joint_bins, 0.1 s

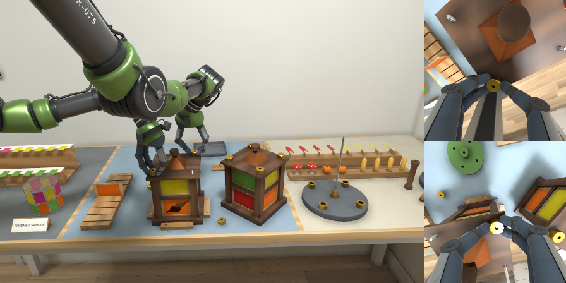R joints -16 29 57 35 -98 73, 584 -18 191, 3 -5 -100, 56 -83 6, 15, tips 0 -16 144, 12 16 146, -12 16 146. L joints -27 -1 99 32 -79 120, 422 -8 191, -1 6 -100, 6 -100 -6, 15, tips 0 16 145, 12 -17 146, -12 -16 146. Torso joints 843. Base. Camera -35 -636 624, 69 60 -42, 64 -77 -4

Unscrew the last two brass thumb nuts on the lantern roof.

126 134 118 113 118 95 0 128 128 128 128 128 128 128 128 128 123 127 129 103 137 172 1 128 128 128 128 128 128 128 128 128 128 128 128 128
